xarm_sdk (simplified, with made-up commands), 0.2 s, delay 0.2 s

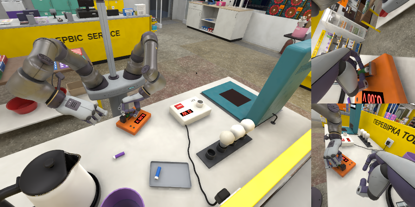R 587 -284 152, -23 25 -94, 74 68 0, 7, tips 17 31 113, 25 71 115, 5 36 98, -11 31 88. L 541 -126 32, 29 -38 -88, 63 77 -13, 0, tips 17 -37 113, 24 -62 114, 5 -33 88, -11 -29 77. Camera 1084 -318 600, -63 43 -64, 54 84 2
right.set_servo_cartesian([587.0, -284.4, 152.1, -179.9, -20.2, 132.4])
right.set_gripper_position(53)
right.move_thumb(17.1, 30.7, 112.5)
right.move_index(24.9, 71.3, 114.6)
right.move_middle(5.5, 36.3, 98.2)
right.move_ring(-10.9, 30.6, 87.9)
left.set_servo_cartesian([541.0, -126.5, 31.7, -171.8, 27.1, 144.7])
left.set_gripper_position(0)
left.move_thumb(16.6, -37.0, 113.2)
left.move_index(24.1, -62.3, 113.9)
left.move_middle(5.5, -33.4, 87.5)
left.move_ring(-10.9, -28.7, 77.1)

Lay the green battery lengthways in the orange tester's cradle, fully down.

right.set_servo_cartesian([587.3, -284.3, 152.1, -179.8, -20.2, 132.4])
right.set_gripper_position(52)
right.move_thumb(17.2, 30.8, 112.4)
right.move_index(25.4, 71.3, 114.6)
right.move_middle(5.5, 36.3, 98.4)
right.move_ring(-10.9, 30.6, 88.1)
left.set_servo_cartesian([540.2, -126.6, 27.0, -171.8, 27.1, 144.5])
left.move_thumb(16.3, -36.1, 112.8)
left.move_index(24.1, -63.1, 113.1)
left.move_middle(5.5, -32.9, 87.2)
left.move_ring(-11.0, -28.7, 76.4)
